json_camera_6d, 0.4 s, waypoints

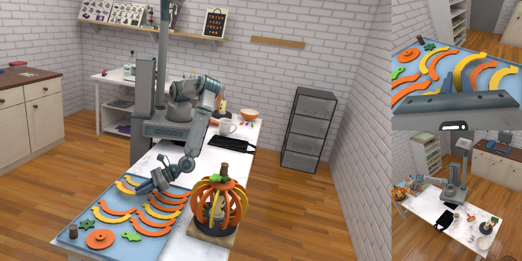R -232 246 1159, -88 47 -8, -29 -39 87, 19. Base. Camera 738, 11 -92 -38
{"arm": {"position": [-0.232, 0.246, 1.159], "rotation": [-0.377, -0.790, -0.484, -0.295, -0.393, 0.871], "gripper": 0.019}, "base": [0.000, 0.000, 0.000]}

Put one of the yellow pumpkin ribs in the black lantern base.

{"arm": {"position": [-0.123, 0.182, 1.219], "rotation": [-0.404, -0.701, -0.588, -0.422, -0.428, 0.800], "gripper": 0.000}, "base": [0.000, 0.000, 0.000]}
